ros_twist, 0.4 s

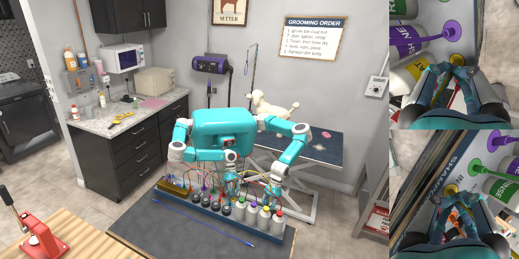R 460 -28 989, 43 5 -90, 71 -63 31, 0, tips 0 -3 121, 10 0 123, 0 10 123, -6 0 123. L 581 128 994, 27 -25 -93, -96 -4 -26, 2, tips 0 4 121, 9 0 123, 0 -11 123, -7 0 122. Base. Camera 1381 -332 1923, -87 9 -48, 11 99 -1

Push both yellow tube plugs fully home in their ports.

right_twist: {linear: {x: 0.000, y: 0.000, z: 0.000}, angular: {x: 0.00, y: 0.00, z: 0.00}}
right_gripper: {position: 0.000}
right_thumb: {thumb_x: 0.000, thumb_y: 0.000, thumb_z: 0.000}
right_index: {index_x: 0.000, index_y: 0.000, index_z: 0.000}
right_middle: {middle_x: 0.000, middle_y: 0.000, middle_z: 0.000}
right_ring: {ring_x: 0.000, ring_y: 0.000, ring_z: 0.000}
left_twist: {linear: {x: 0.004, y: -0.001, z: -0.042}, angular: {x: 0.00, y: 0.00, z: 0.00}}
left_gripper: {position: 0.000}
left_thumb: {thumb_x: 0.000, thumb_y: -0.005, thumb_z: -0.006}
left_index: {index_x: -0.010, index_y: 0.000, index_z: -0.012}
left_middle: {middle_x: 0.000, middle_y: 0.010, middle_z: -0.010}
left_ring: {ring_x: 0.008, ring_y: 0.000, ring_z: -0.011}
cmd_vel: {linear: {x: 0.000, y: 0.000}, angular: {z: 0.000}}
